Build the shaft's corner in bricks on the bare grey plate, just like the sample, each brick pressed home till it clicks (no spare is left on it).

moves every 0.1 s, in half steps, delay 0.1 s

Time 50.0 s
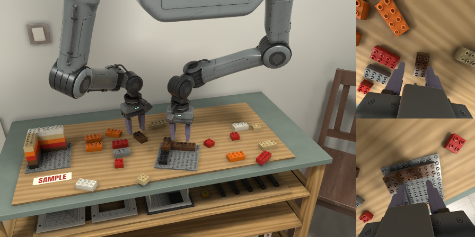C530 R506678516500600500598500479046e585592522 L457683540500600500582500558046e426593467

R644500475500520500500e626440518
R644502478500520500500e619430518 L500500500
R645502476500520500500e608424516
R645502476500520500500e597420507
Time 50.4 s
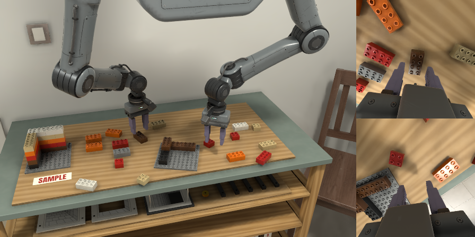C530 R542679510500600500593500463046e619575527 L460683541500600500582500558046e427593468

R644502478500520500500e587420498
R633506478500518500500e567430491
R612512481500516500500e548446488
R574520488500512500500
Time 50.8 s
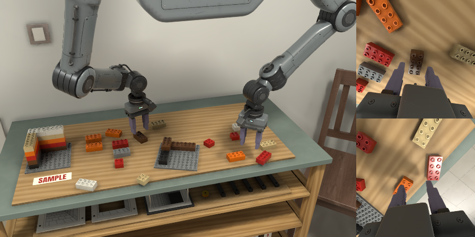C530 R573679504500600500586500449046e635560525 L460683541500600500582500558046e427593468

R536524495
R513518499
hold
hold
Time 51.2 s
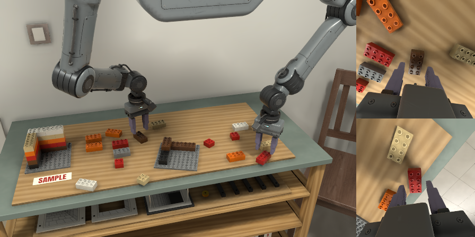C530 R580683503500600500584500446046e635559524 L460683541500600500582500558046e427593468

hold
hold
hold
R500512500500516500500
R499526502500528500500
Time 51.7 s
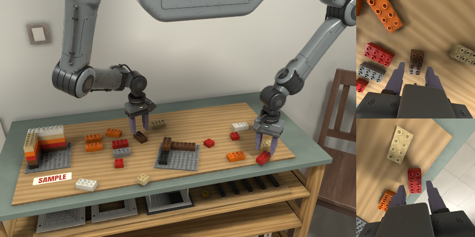C530 R580684503500600500582500442046e635560524 L460683541500600500582500558046e427593468

R499532502500518500500
R499530502
R500524500
R500516500500500500460
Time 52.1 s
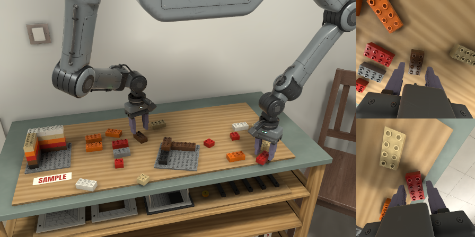C530 R580691504500600500577500436046e632564522 L460683541500600500582500558046e427593468

R500508500500500500460
R500502500500500500460
hold
hold
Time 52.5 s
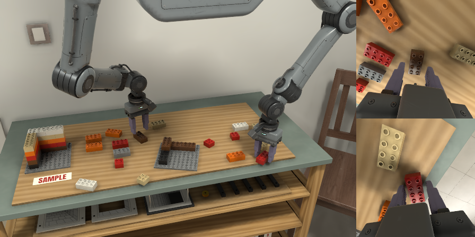C530 R580692503500600500577500436039e632565522 L460683541500600500582500558046e427593468

R500500500500500500468
R500498500
R502488501
R502472501
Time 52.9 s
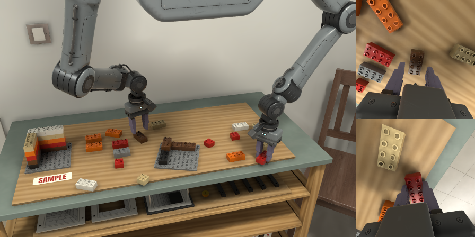C530 R580691503500600500577500436031e632565522 L460683541500600500582500558046e427593468

R497448501500498500500e520470513
R489432502500492500500
R466446509500474500500 L500500500
R438470513500452500500
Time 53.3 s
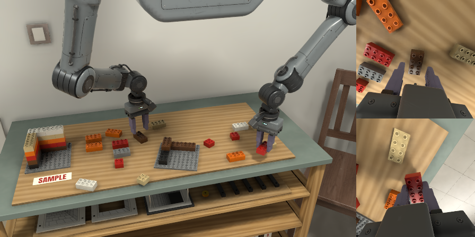C530 R579680504500600500580500440031e636559524 L460683541500600500582500558046e427593468

R403488519500428500500
R381498527500410500500e430560543
R372502530500402500500e409566551
R370500529500398500500e396566548
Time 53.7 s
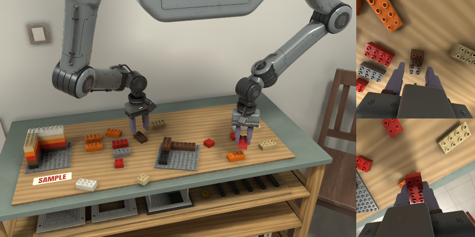C530 R553677510500600500600500505031e622570533 L460683541500600500582500558046e427593468

R371500527500398500500e385560543
R373500528500400500500e372552542
R370500529498400499500e362540543
R373500528499402497500e356526541
